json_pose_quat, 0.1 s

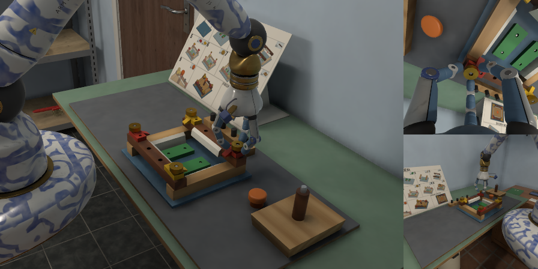R 529 -107 100, 2 2 -100, -2 100 2, 34, tips 0 -25 146, 22 13 147, -22 12 147. Base. Camera 1 -744 609, 48 71 -51, 84 -54 3
{"arm": {"position": [0.529, -0.107, 0.100], "rotation": [0.008, -0.008, 1.000, 0.011], "gripper": 0.034, "thumb": [0.000, -0.025, 0.146], "index": [0.022, 0.013, 0.147], "middle": [-0.022, 0.012, 0.147]}, "base": [0.000, 0.000, 0.000]}

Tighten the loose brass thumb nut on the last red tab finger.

{"arm": {"rotation": [0.013, -0.241, 0.970, 0.008], "gripper": 0.035, "index": [0.021, 0.013, 0.147]}}
